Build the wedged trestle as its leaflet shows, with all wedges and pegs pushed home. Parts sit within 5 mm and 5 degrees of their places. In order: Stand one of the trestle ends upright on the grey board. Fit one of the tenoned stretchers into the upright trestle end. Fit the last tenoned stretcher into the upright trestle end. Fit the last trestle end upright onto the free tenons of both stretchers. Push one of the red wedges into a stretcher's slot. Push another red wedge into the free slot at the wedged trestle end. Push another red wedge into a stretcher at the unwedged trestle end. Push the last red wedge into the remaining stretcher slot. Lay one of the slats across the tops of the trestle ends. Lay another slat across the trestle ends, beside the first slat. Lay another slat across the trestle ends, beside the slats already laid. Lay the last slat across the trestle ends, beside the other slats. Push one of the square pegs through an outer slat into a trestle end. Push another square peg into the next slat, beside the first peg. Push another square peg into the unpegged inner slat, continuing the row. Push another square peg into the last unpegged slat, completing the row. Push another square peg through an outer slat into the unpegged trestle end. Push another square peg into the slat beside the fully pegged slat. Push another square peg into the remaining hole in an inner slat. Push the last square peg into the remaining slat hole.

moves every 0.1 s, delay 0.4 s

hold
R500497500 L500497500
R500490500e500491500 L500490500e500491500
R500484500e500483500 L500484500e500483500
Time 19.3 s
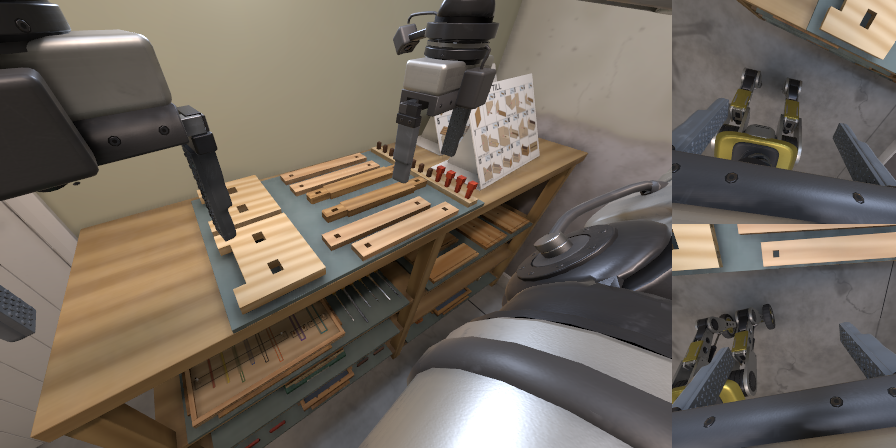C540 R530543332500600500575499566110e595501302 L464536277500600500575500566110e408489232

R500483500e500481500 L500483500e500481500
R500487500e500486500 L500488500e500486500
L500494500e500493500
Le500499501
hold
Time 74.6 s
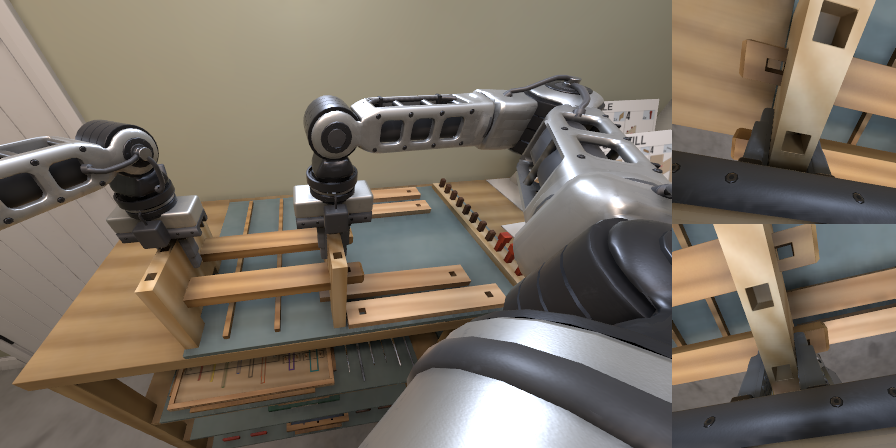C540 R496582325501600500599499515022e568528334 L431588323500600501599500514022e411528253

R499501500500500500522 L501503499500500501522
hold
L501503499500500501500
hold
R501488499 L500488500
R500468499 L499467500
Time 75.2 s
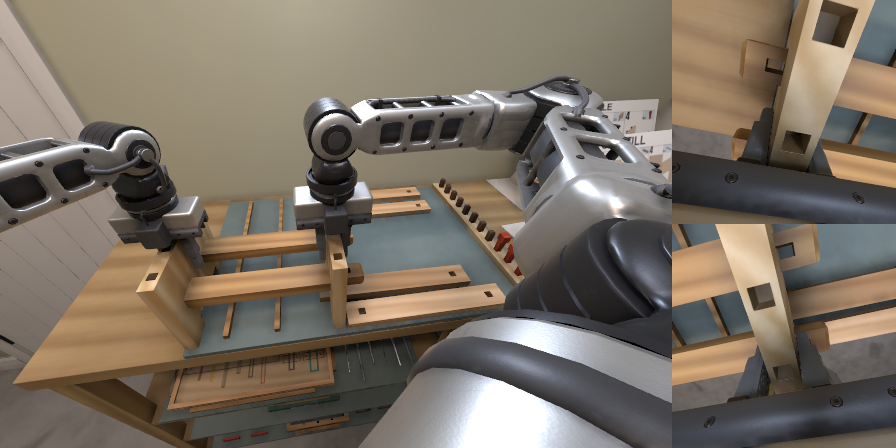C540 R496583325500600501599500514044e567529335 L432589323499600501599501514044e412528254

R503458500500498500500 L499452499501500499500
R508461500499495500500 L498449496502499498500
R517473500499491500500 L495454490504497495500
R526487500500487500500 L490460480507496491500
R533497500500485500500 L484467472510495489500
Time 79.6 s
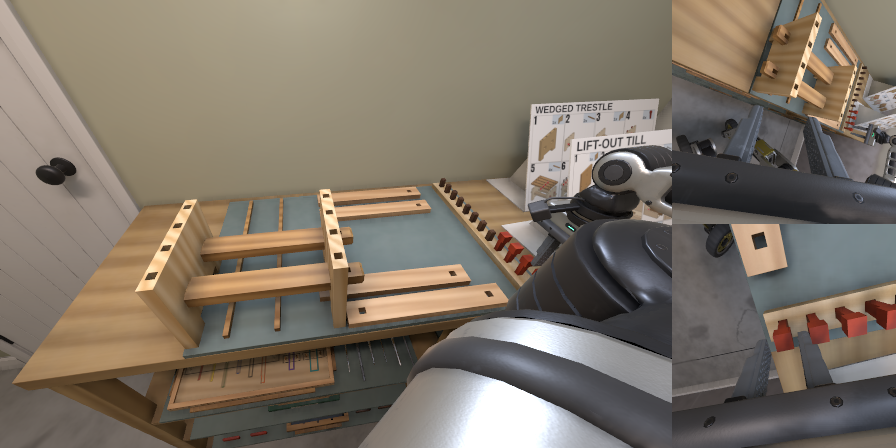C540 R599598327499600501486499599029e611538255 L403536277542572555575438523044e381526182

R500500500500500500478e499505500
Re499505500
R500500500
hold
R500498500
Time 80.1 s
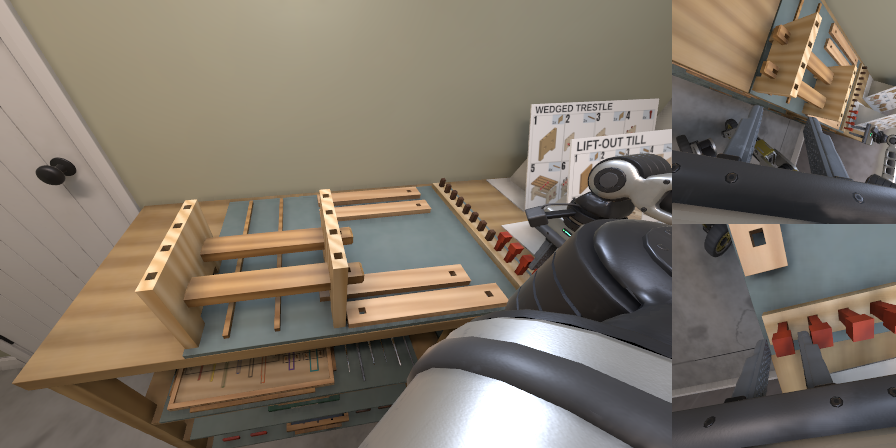C540 R599599327500600501486499599029e611539255 L403536277542572555575438523044e381526181

R500486500
R497472500
R484465499
R470466499
R459473499e502495514
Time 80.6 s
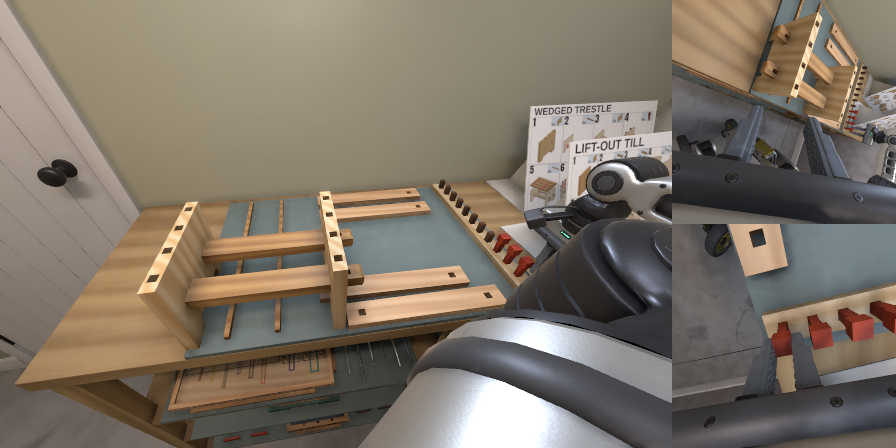C540 R599600327500600501486499599017e611541255 L403537277542572555575438523044e381527181

R453481498499500501500e502501519
R450485498
R449487498500500502500
R449489497
R449489497
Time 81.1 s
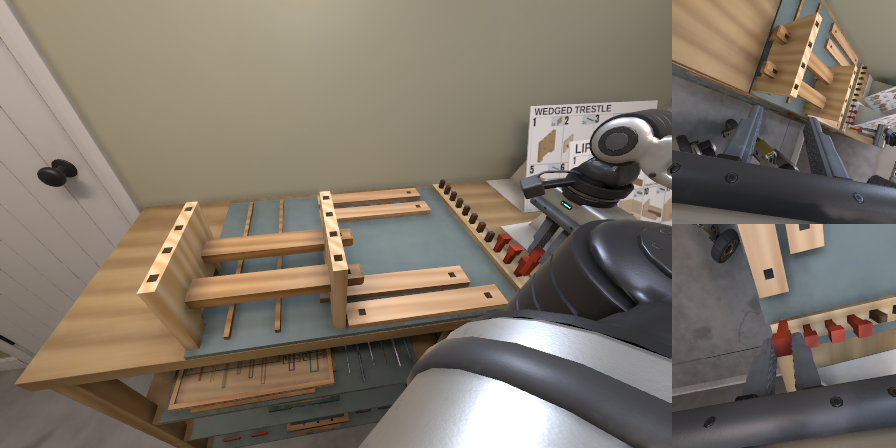C540 R585582326500600501486499599017e612535260 L403536277542572555575438523044e381526181

R449490498499500502500e494499546
R448490498e491500551
R449490498e485499554
R449490497500500502500
R448491497
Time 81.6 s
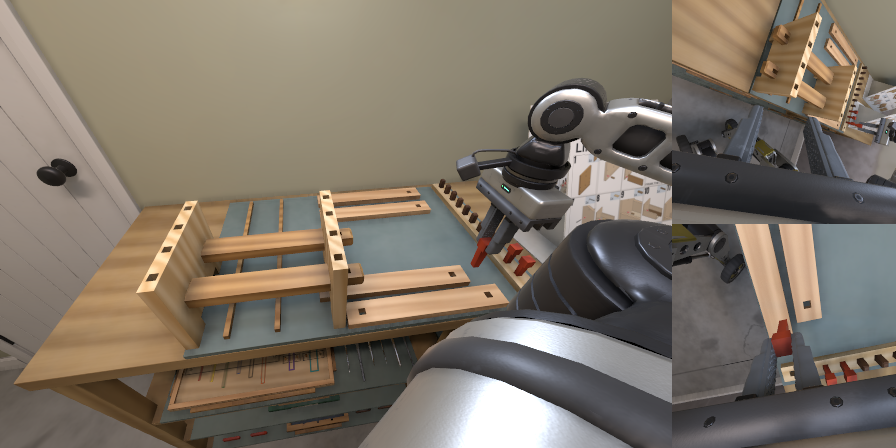C540 R557576325498600501486499599017e611533280 L403537277542572555575438523044e381527181

R448492496499501502500
R448493496
R449496496
R453506497500500501500
R459514497
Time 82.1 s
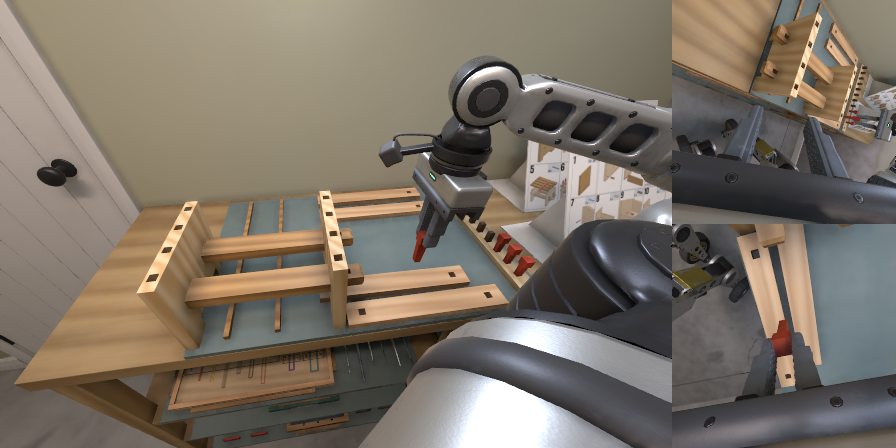C540 R529571323495600500485499599017e598532310 L403537277542572555575439523044e381527181

R476513498
R492507500500500501500
hold
hold
hold
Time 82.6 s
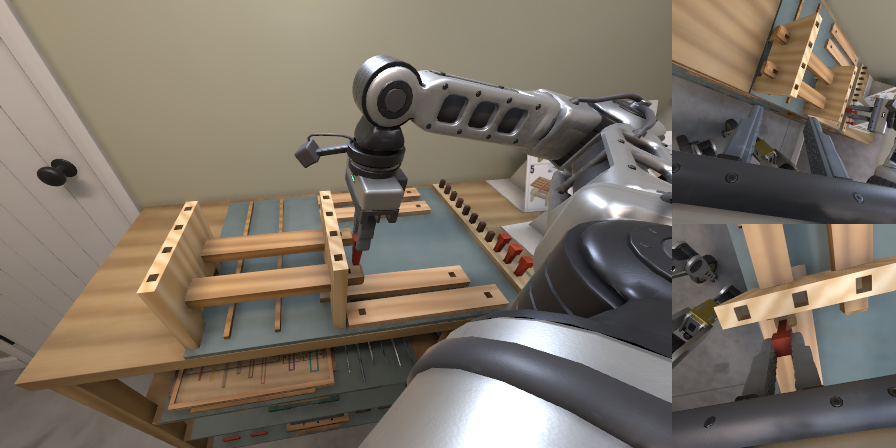C540 R504573321494600499486500599017e577533329 L403537277542572555575439523044e381527181

hold
R501502500
R501503500500499501500
R500504499
R500504499
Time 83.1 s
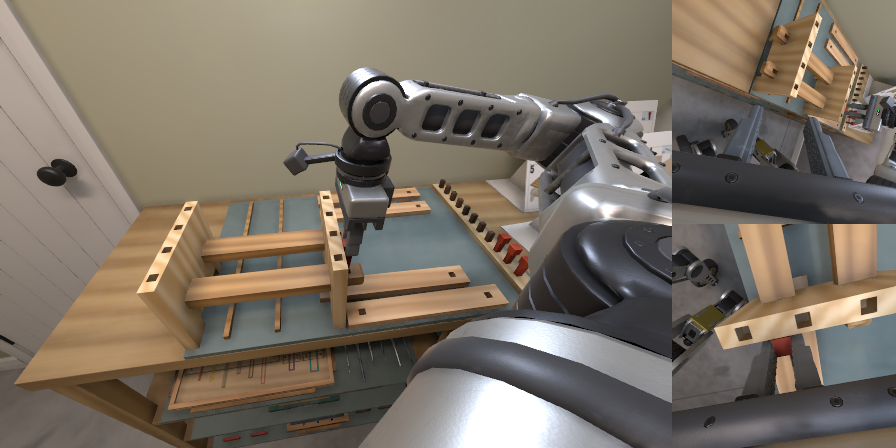C540 R503574321493600499486500599017e578533329 L403537277542572555575438523044e381527181

R500506500
R500509501
R500514500
R499518500
R499520500
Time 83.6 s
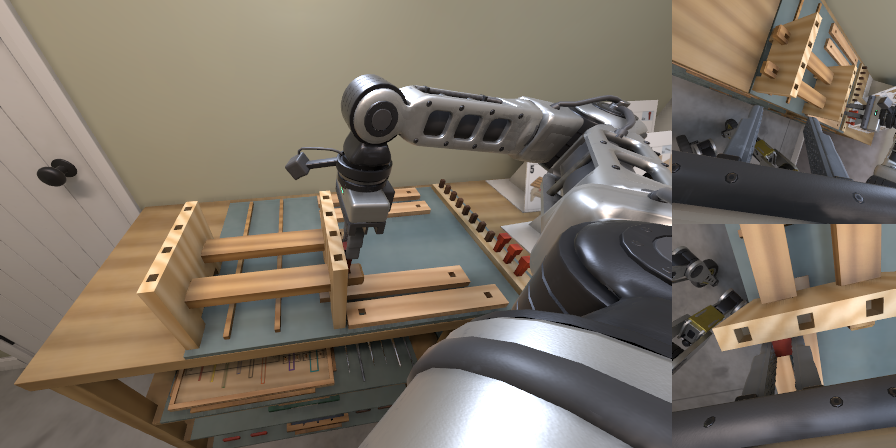C540 R503577321493600499485500599017e579533329 L403537277542572555575438523044e381527181

R499519500
R499515500500500500500
R500511500
R500506500
hold
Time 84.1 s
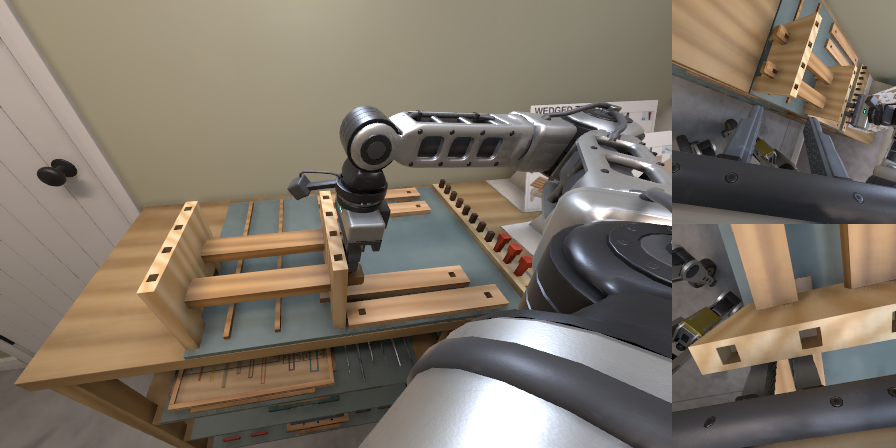C540 R503585321493600499485500599017e579535328 L403537277542572555575438523044e381527181

hold
R500504500499500500511
hold
R500504500
hold
R500499500
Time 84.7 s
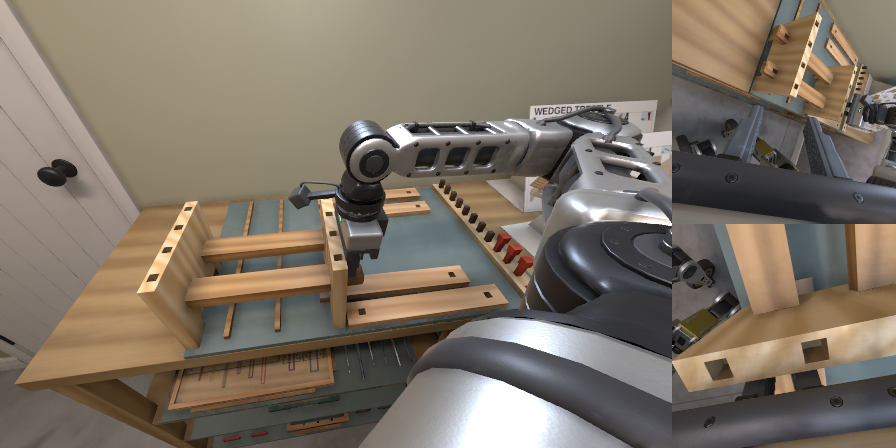C540 R503588321492600499486500599017e579536329 L403537277542572555575438523044e381527181

R501489500
R505477501
R518474502500500499500
R533478505
R544487507
R549496507500500499500e542496457
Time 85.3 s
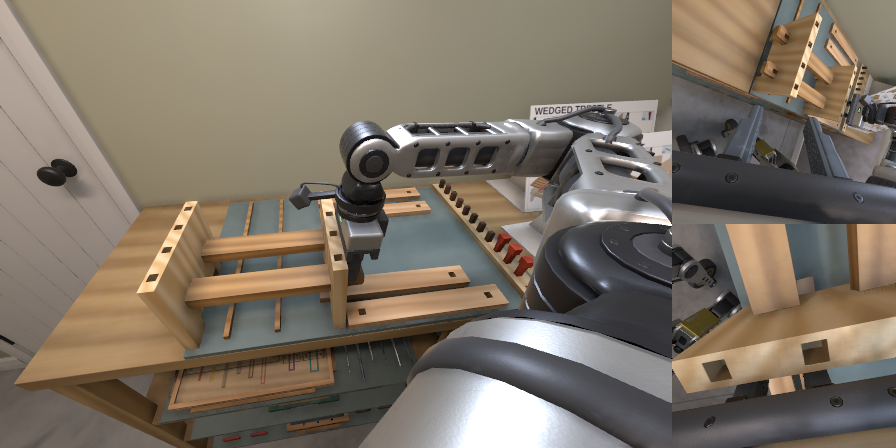C540 R503587321492600498486500599028e579536328 L403537277542572555575438523044e381527181

R551502508e538497451
R550504508501500498500e534499450
R550505508
R550505508
R551506508500500498500
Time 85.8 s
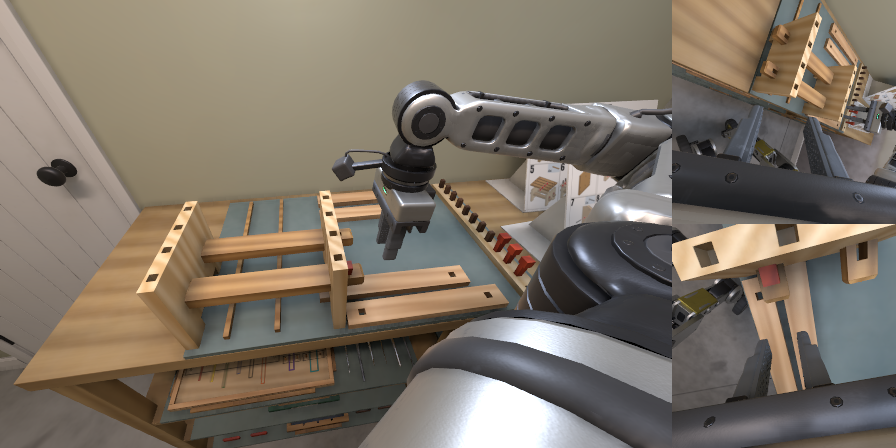C540 R524578324494600499486500599028e600531308 L403536277542572555575438523044e381527181

R551507508
R550507508501499498500e507501464
R550507508e506503466
R550507508501500499500e503500471
R550508508e501500478
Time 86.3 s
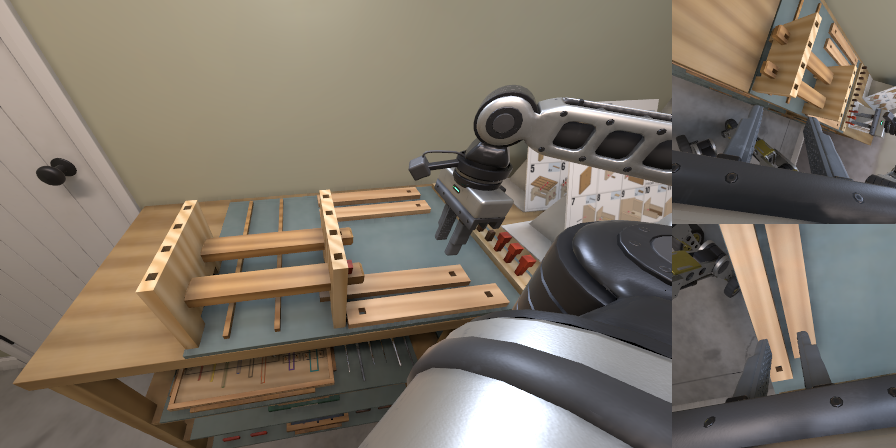C540 R549580328496600499486500599028e609530286 L403536277542572555575438523044e381526181

R549510508500500498500e501501483
R548513508e500500489
R544521507e500503493
R537526506501500499500
R522519504
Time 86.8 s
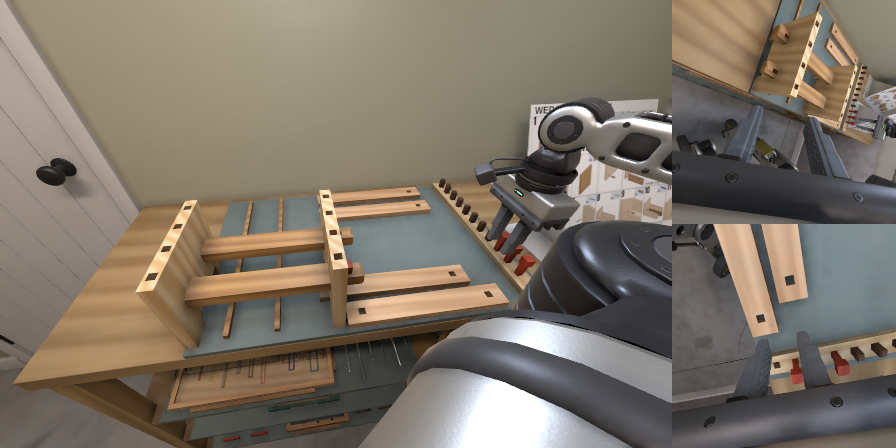C540 R577584332498600500485499599028e612530269 L403536277542572555575438523044e381526181

R507508501
hold
hold
hold
hold
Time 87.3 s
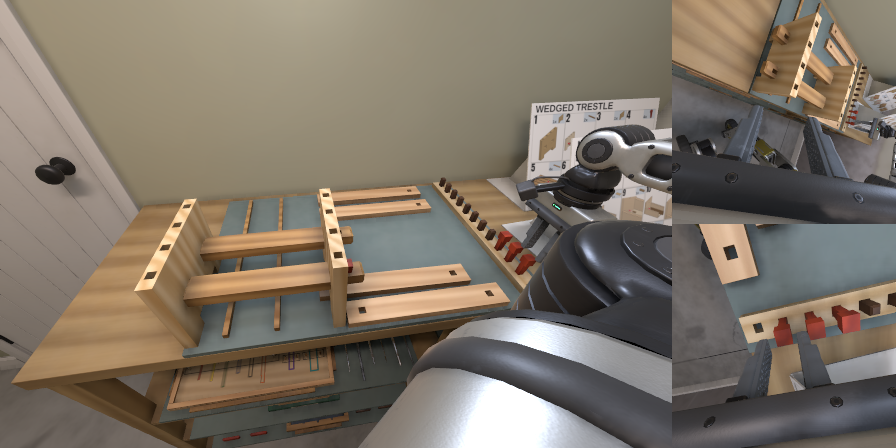C540 R597594336499600501485499599028e612531265 L403535277542572555575438523044e381526182

R500509500
R500517500
R500514500
R500506500
hold
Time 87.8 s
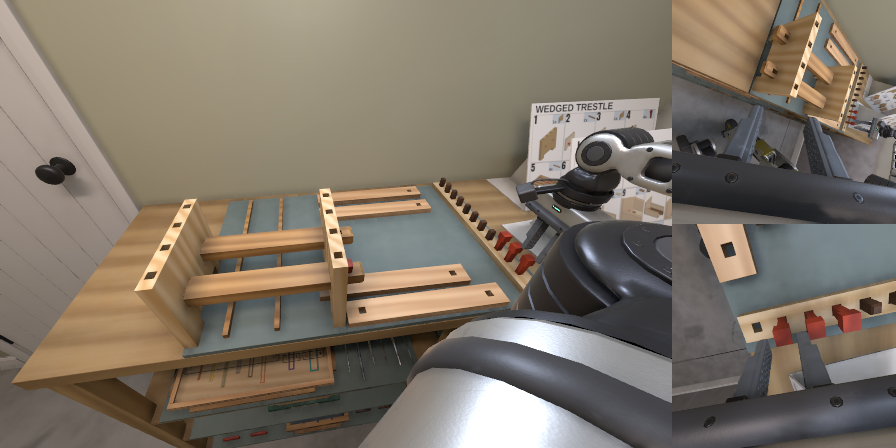C540 R597595336500600501485499599028e612531265 L403535277542572555575438523044e381526182

hold
R500500500500500500480
hold
hold
hold
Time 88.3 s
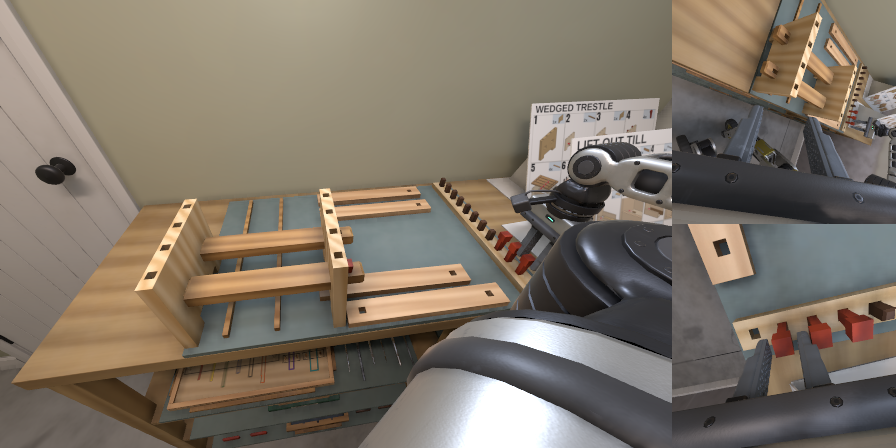C540 R597599336500600501485499599028e612531266 L403535277542572555575438523044e381526182

R500498500
R500486500
R497472500e500497498
R483466501
R468467504
R457474505499500500500
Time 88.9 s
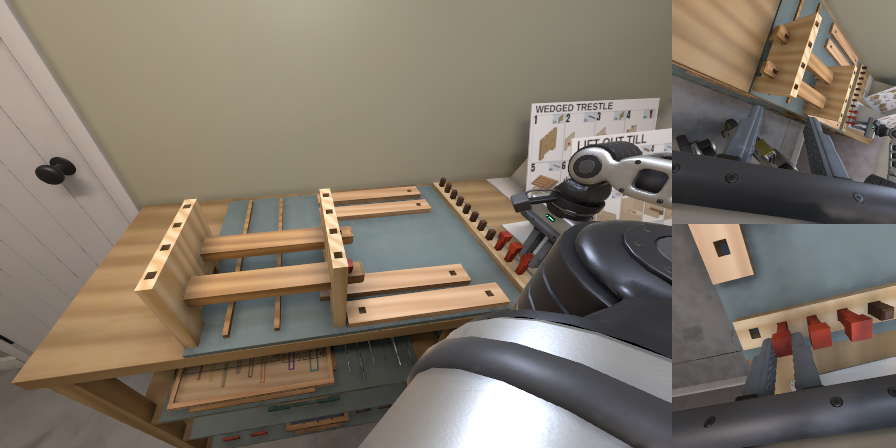C540 R597597336500600501485499599017e612531265 L403535277542572555575438523044e381526182

R451480505499500501500
R449485505e497501530
R448488506e495504535
R448489506499500501500
R448489506499500502500
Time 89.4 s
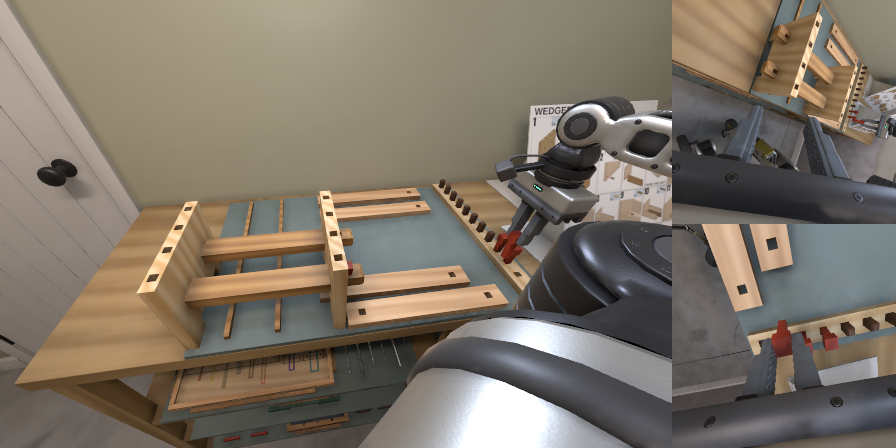C540 R583583337500600501485499599017e612530269 L403537277542572555575438523044e381527181

R448490505
R448490505
R448490506500500501500
R448490506500500502500
R447491505
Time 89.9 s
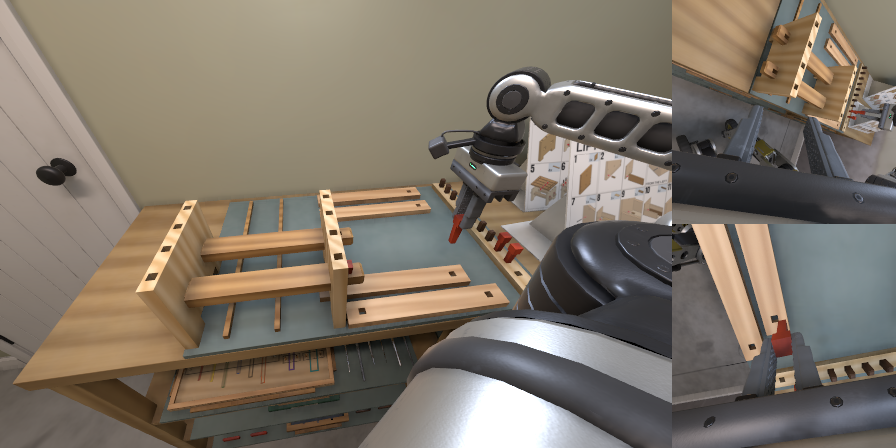C540 R554576340498600500485500599017e608529289 L403536277542572555575438523044e381526181

R447491505500500502500
R447493506
R448497506
R452506505500500502500e462504529
R459514505e469502520
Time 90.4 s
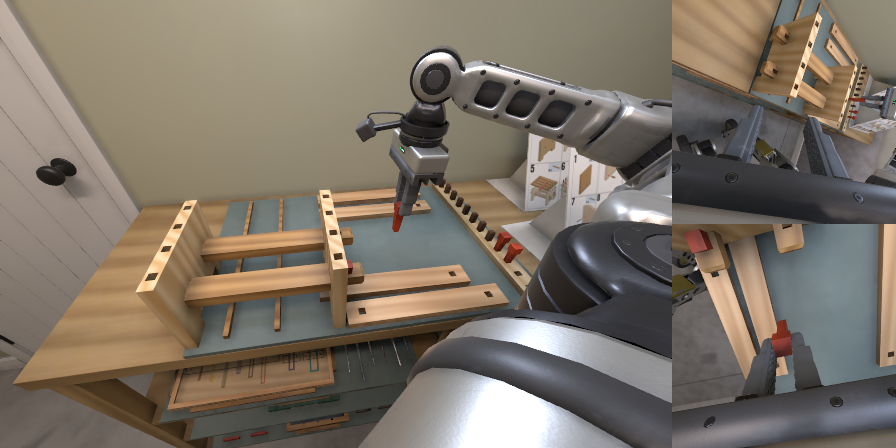C540 R523570343495600500485500599017e591532319 L403536277542572555575439523044e381526181

R476512503
R492506501
hold
R501501500
hold
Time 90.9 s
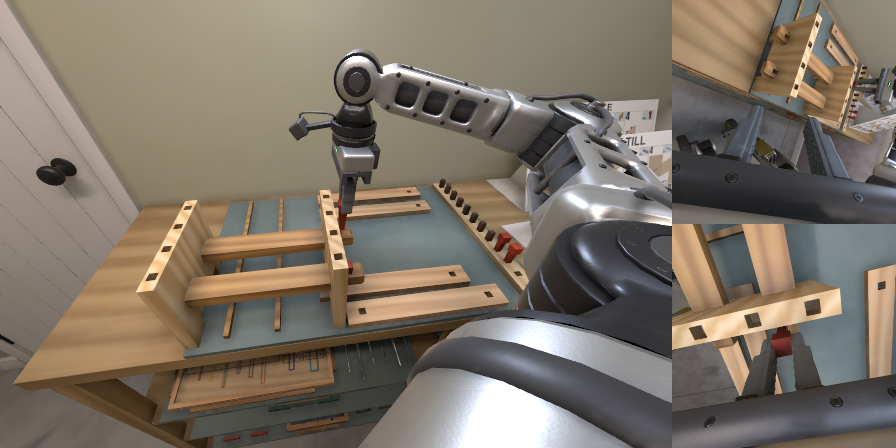C540 R500573346494600499485500599017e573534332 L403536277542572555575438523044e381526181

hold
R501503500
R502506500501500500500
R501508500
R500510499
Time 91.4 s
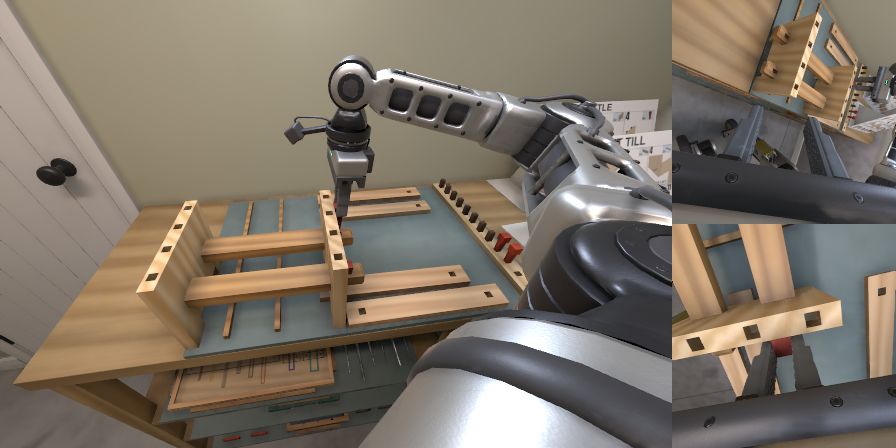C540 R500574346493600499485500599017e573534332 L403536277542572555575438523044e381526181

R499514499
R499518500
R499520500
R499519500
R499515500
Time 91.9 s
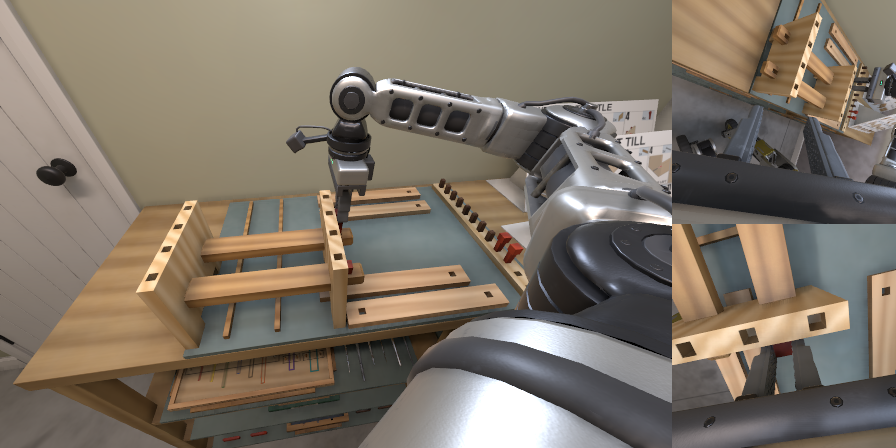C540 R500579346493600500486499599017e574535332 L403536277542572555575438523044e381526181

R500511500
R500506500
hold
hold
R501504500500500500511
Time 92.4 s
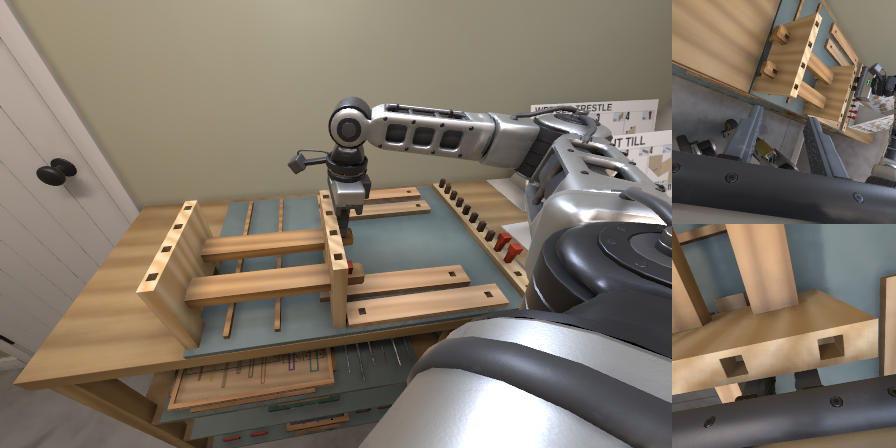C540 R499588346493600500485499599017e574537331 L403536277542572555575438523044e381527181

hold
hold
hold
R500499500
R501489500
R504478500
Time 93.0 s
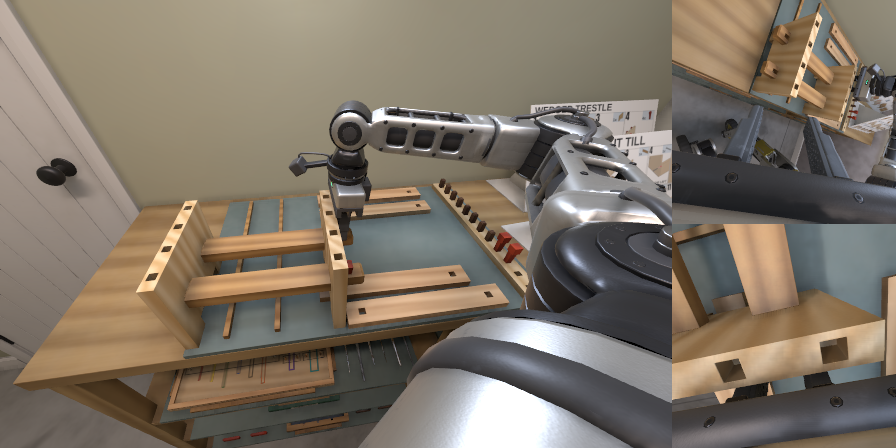C540 R500588346493600500485499599028e574537331 L403536277542572555575438523044e381527181

R518474500
R534477500
R545487499
R549496499
R550502499
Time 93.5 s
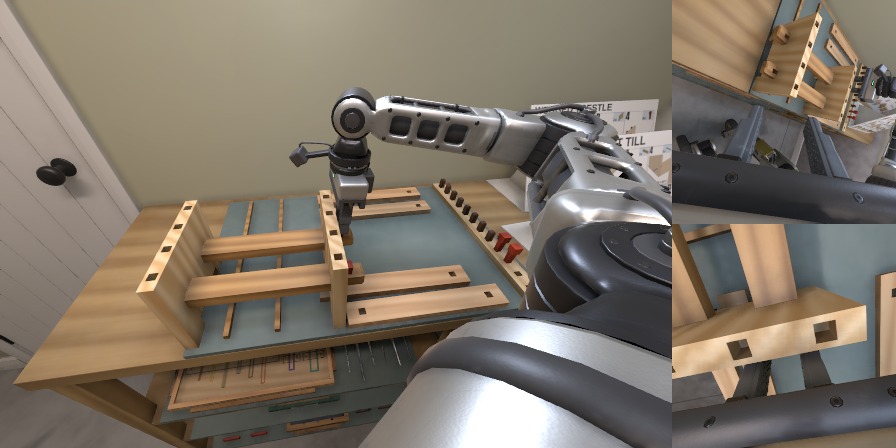C540 R503581346493600501485498599028e577535330 L403536277542572555575438523044e381526181

R550504499499500499500
R551505499e529494462
R551505500e526497461
R550506500e522496461
R550507499
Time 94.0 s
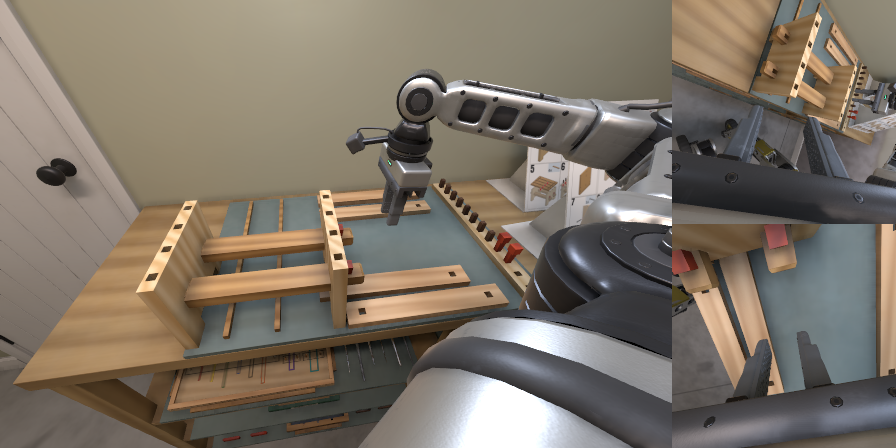C540 R529579345493600500485499599028e596531312 L403536277543572555575438523044e381527181

R550507499
R550506500
R550507500
R550508499
R550510499e505501476
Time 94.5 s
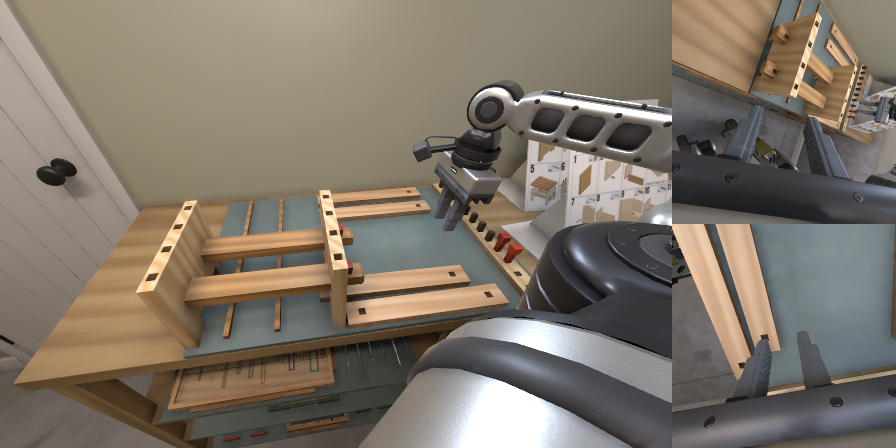C540 R557582345494600500485499599028e608528291 L403536277542572555575438523044e381527181

R549513499
R544521500
R537526500500501499500
R521519500
R507508500
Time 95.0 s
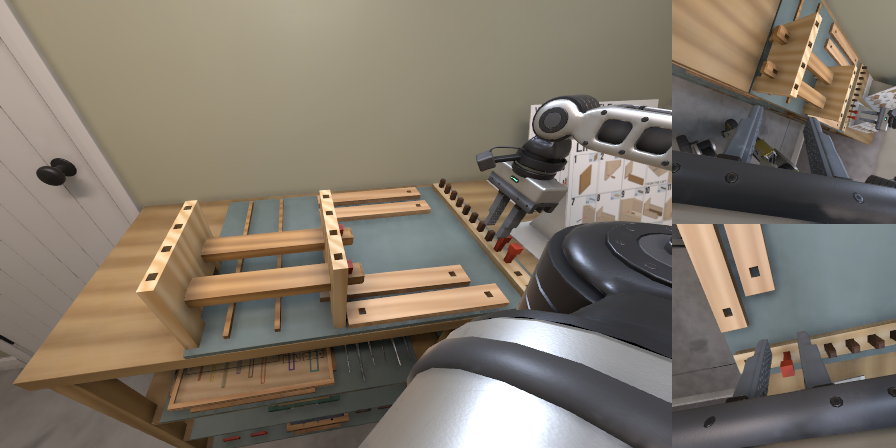C540 R584587345494600499485500599028e611527277 L403536277542572555575438523044e381526181

R500502500
hold
hold
hold
R500508500501499500500
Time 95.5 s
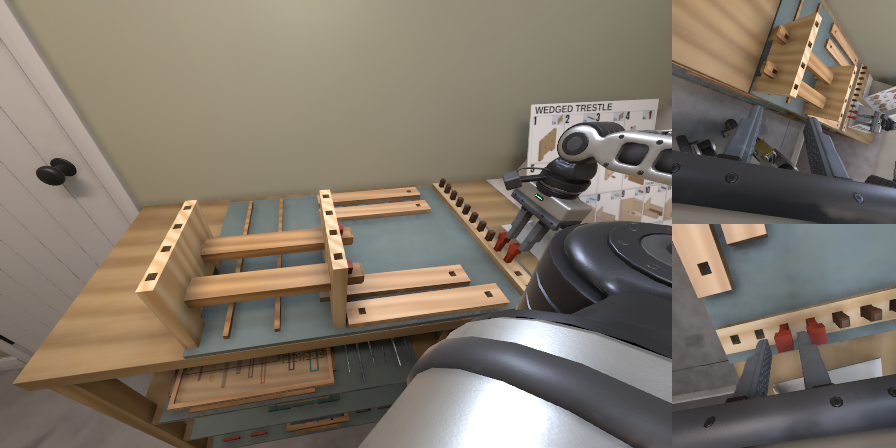C540 R594595344494600499486500599028e611527275 L403536277542572555575438523044e381526181

R500516500
R500513499500499500500
R500506500
R500502500
hold
hold
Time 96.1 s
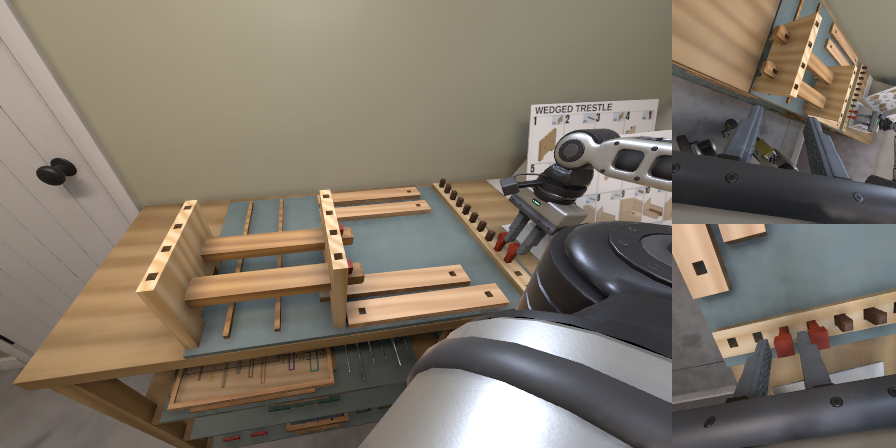C540 R594598344494600500485499599028e611528275 L403536277542572555575438523044e381526181

R500500500500500500480
hold
hold
hold
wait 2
R500498500
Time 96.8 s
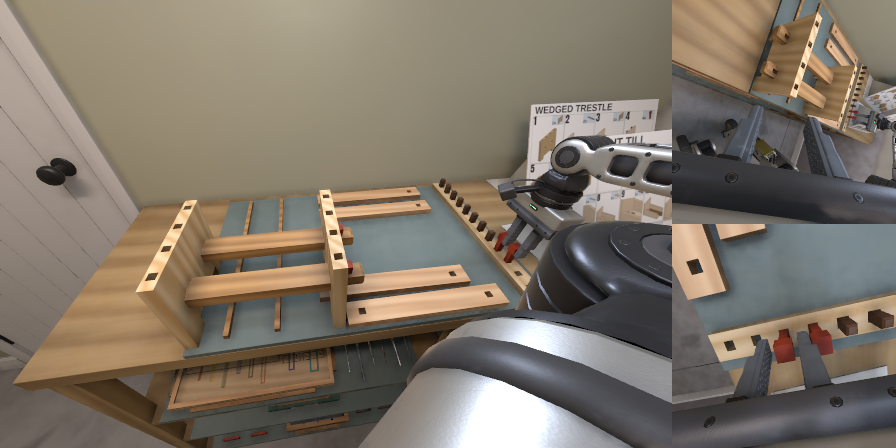C540 R594600344494600500485499599026e611528276 L403536277542572555575438523044e381526181

R500486500
R497472499e500497496
R485465497e500497497
R471465494e500495498
R459472492e499495504
R453480490e499499508
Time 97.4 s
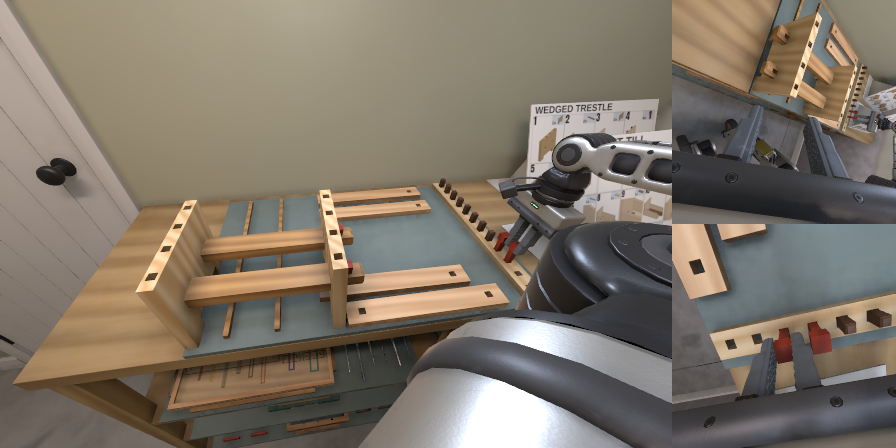C540 R594595344494600500485499599017e611527274 L403536277542572555575438523044e381527181

R451485490
R450488490500500500500
R450490490499500499500
R450489490
R450489490
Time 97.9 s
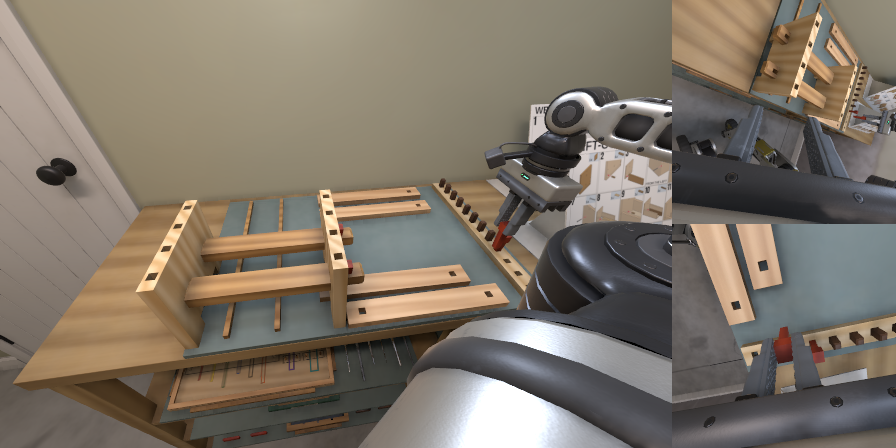C540 R575580340495600500485499599017e611526277 L403536277542572555575438523044e381526181

R450489490500500500500e486508540
R450488490500500499500
R451485490
R452482490500500499500
R453480490500500499500
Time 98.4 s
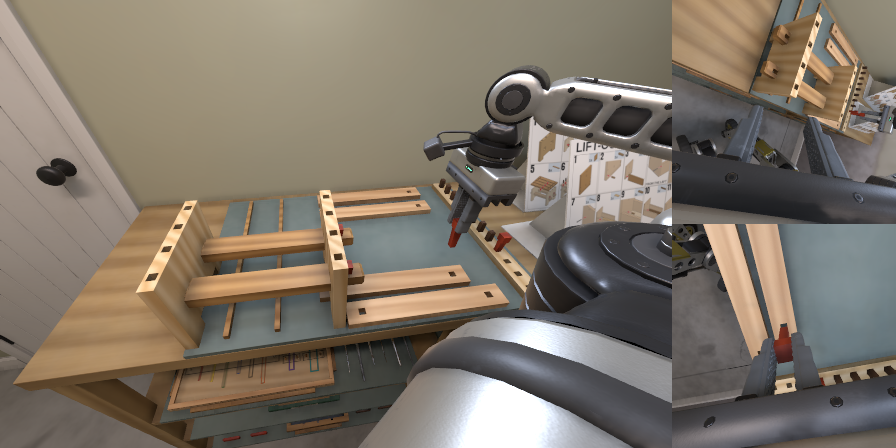C540 R550575335496600500485500599017e608526290 L403536277542572555575439523044e381527181

R454478491500500499500
R454476491500501499500
R454476491500501499500e443501540 Le500501500
R453478490500500499500e444490531
R452482490e446481523
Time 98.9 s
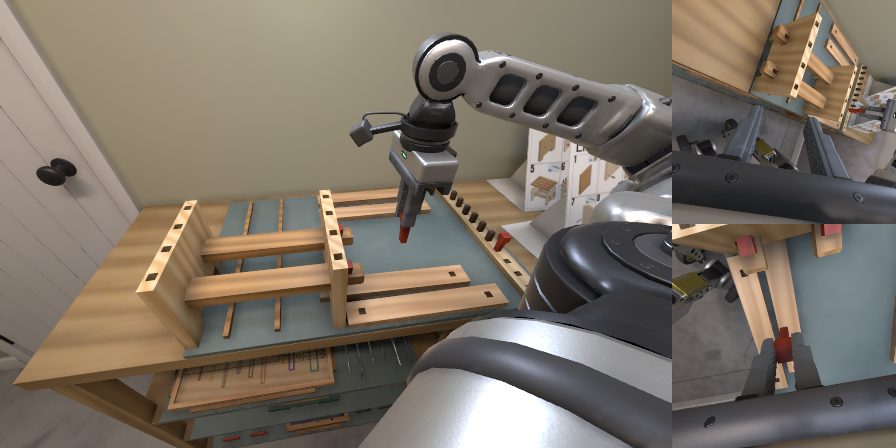C540 R521565329499600501485499599017e587532322 L403536277542572555575439523044e381526181

R451486490e451474515
R449491490e454471509
R449493490e455470504
R449495489e455472500
R449496489e454474496
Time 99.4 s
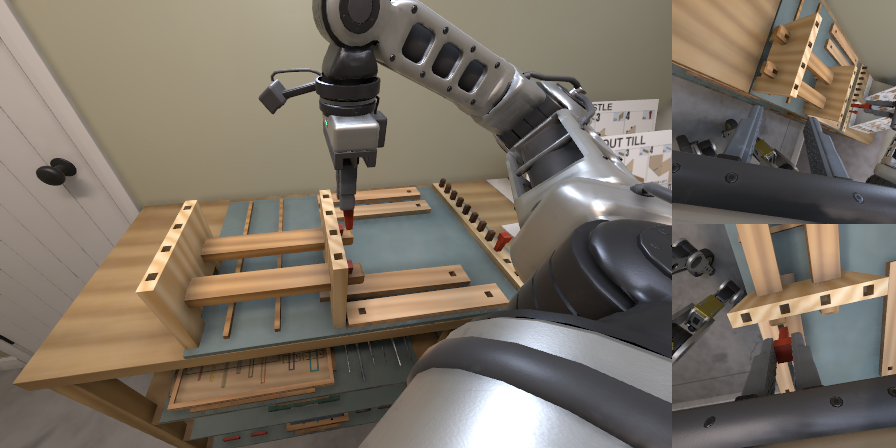C540 R496553324501600501485499599017e558525338 L403536277542572555575439523044e381527181

R448497490
R448498490
R448500490500500500500
R448500490
R448502490
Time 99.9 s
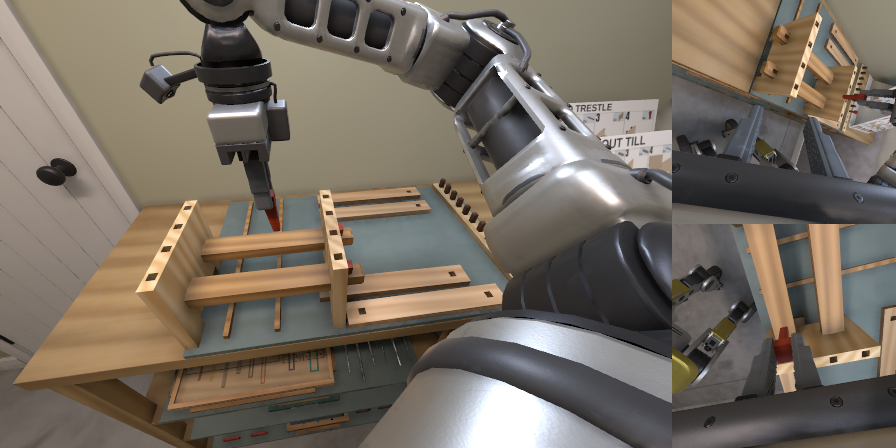C540 R471550319501600501485499599017e537513338 L403536277542572555575439523044e381527181

R449505490e454498479
R453514491500500500500e458502478
R459521492
R475518496
R491509500
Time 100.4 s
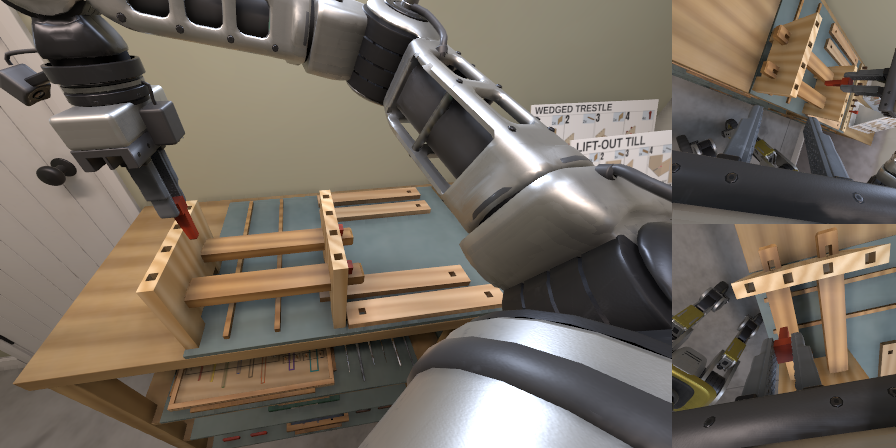C540 R442549313502600501486500599017e510510331 L403536277542572555575439523044e381527182

hold
hold
hold
R502517499500499500500
R503533499
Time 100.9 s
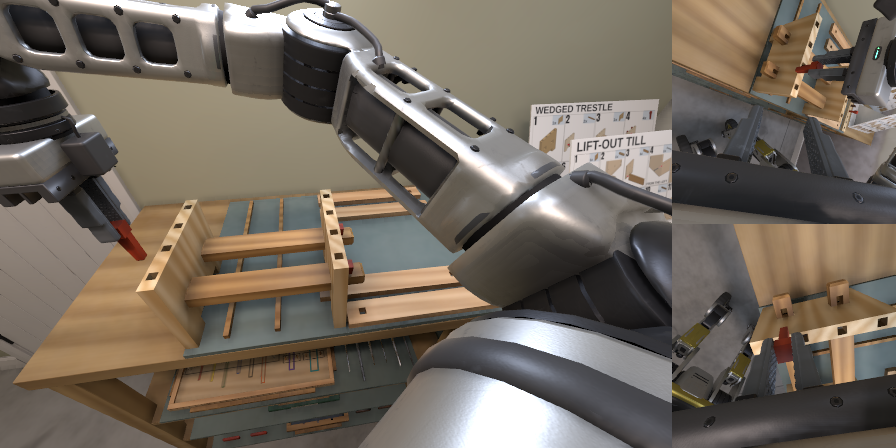C540 R425556310502600501486500599017e494512323 L403536277542572555575438523044e381527182

R503540500
R502537500501499500500
R501527500
R501515500e502504502
R500509500
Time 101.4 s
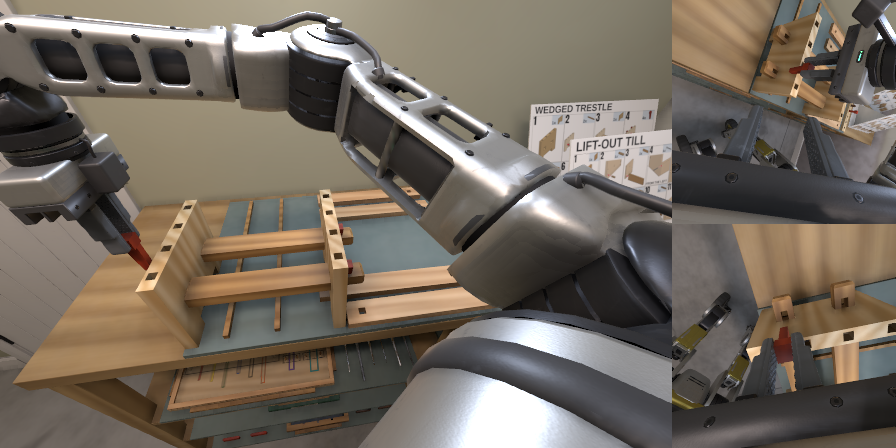C540 R426566310502600501485500599017e495518326 L403536277542572555575438523044e381527182

R500510500
R501515500
R501518500
R501519501
R501519500
